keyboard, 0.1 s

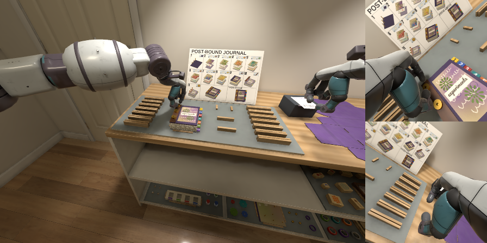R 449 240 400, 0 100 0, 19 0 98, 16, tips 24 33 133, 26 84 136, 9 54 93. L -24 347 591, -2 100 -4, -43 -5 -90, 11, tips 24 -36 133, 26 -81 135, 9 -54 88. Base. Camera 412, 0 61 79, 100 0 0

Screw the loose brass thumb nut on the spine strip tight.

L> a1 q10
